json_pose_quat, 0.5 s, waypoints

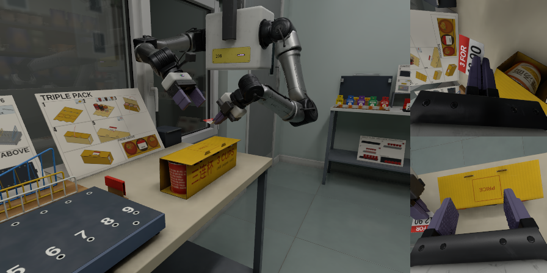R 590 134 238, -1 68 -73, 100 2 0, 72. L 430 134 156, 5 -71 -70, 4 71 -71, 0. Base. Camera 1228 600 321, -81 -53 -24, -55 84 0
{"right": {"position": [0.590, 0.134, 0.238], "rotation": [0.261, -0.650, -0.666, -0.257], "gripper": 0.072}, "left": {"position": [0.430, 0.134, 0.156], "rotation": [0.029, 0.009, 0.923, -0.383], "gripper": 0.000}, "base": [0.000, 0.000, 0.000]}

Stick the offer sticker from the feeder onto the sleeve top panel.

{"left": {"position": [0.537, 0.191, 0.157], "rotation": [0.010, -0.004, 0.943, -0.333]}}
